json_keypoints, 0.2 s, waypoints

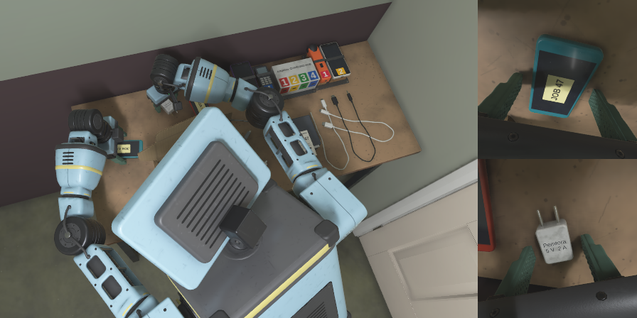R 665 -162 19, 3 0 -100, -7 100 -1, 58. L 617 41 15, -19 -28 -94, 82 -57 0, 84. Base. Camera 89 198 1302, 20 -31 -93, -63 -77 12
{"right": {"points": [661.8, -161.6, 139.2, 667.7, -201.1, 19.5, 662.5, -123.0, 19.0]}, "left": {"points": [640.4, 74.8, 127.5, 659.7, 11.4, 14.8, 574.4, 71.0, 14.7]}, "base": [0.0, 0.0, 0.000]}

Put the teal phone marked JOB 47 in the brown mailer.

{"right": {"points": [662.4, -162.2, 139.7, 666.9, -184.7, 19.7, 663.5, -138.6, 19.8]}, "left": {"points": [640.5, 75.3, 126.4, 646.6, 20.9, 13.7, 587.2, 61.6, 13.9]}, "base": [0.7, 0.4, 0.001]}
